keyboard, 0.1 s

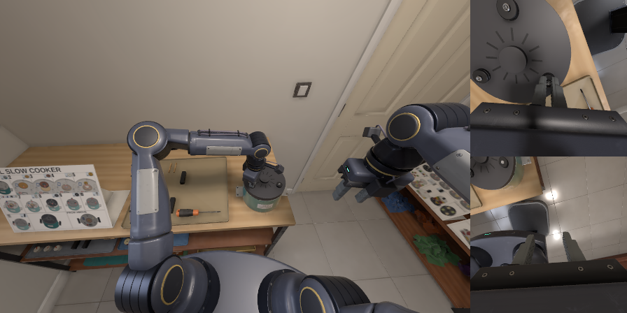R 295 370 199, 0 100 0, 99 0 -11, 48. L 74 569 368, 0 100 0, -50 0 -86, 8. Base. Camera 1593, 0 74 68, 100 0 0

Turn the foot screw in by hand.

L> e13 x8
